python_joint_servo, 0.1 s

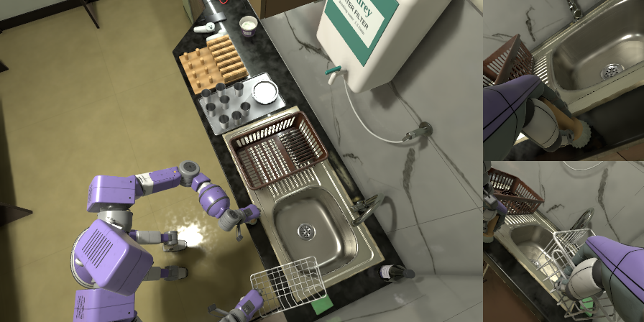R joints 68 52 -24 109 69 -72 1, 550 -214 1064, 19 11 -98, 80 55 22, 0, tips 20 49 122, 18 57 126, 6 45 121, -10 43 56. L joints 79 25 -63 95 22 -96 79, 576 104 902, 0 0 -100, -90 -44 0, 16, tips 15 -33 124, 24 -64 125, 6 -63 125, -10 -40 64. Torso joints 447. Base. Camera 537 -127 2293, 1 35 -94, 100 -9 -2
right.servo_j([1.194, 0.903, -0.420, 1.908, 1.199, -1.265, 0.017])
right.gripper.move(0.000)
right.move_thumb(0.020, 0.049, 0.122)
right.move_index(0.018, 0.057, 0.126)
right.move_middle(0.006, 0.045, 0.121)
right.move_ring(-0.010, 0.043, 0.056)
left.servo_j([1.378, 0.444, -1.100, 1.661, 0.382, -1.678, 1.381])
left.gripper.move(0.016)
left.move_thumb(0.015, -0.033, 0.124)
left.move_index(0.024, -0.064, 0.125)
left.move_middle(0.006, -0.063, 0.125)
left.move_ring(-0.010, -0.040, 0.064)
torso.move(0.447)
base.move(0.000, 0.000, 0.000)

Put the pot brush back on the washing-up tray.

right.servo_j([1.189, 0.905, -0.416, 1.913, 1.197, -1.258, 0.017])
right.move_thumb(0.019, 0.074, 0.107)
right.move_index(0.020, 0.037, 0.118)
right.move_middle(0.005, 0.040, 0.118)
left.gripper.move(0.000)
left.move_thumb(0.016, -0.044, 0.121)
left.move_index(0.023, -0.057, 0.123)
left.move_middle(0.006, -0.056, 0.123)
left.move_ring(-0.010, -0.040, 0.061)
